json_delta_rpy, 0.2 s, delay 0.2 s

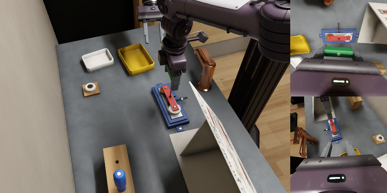R 406 -25 168, 12 74 -66, 99 -16 0, 45. L 400 164 157, 0 0 -100, 4 100 0, 76. Base. Camera 612 704 774, -14 -61 -78, -97 24 -2

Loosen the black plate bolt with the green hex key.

{"left": {"position": {"x": -0.7, "y": 0.2, "z": -0.1}, "rotation": {"roll": -0.1, "pitch": 0.0, "yaw": -23.9}, "grip": 0.60}}
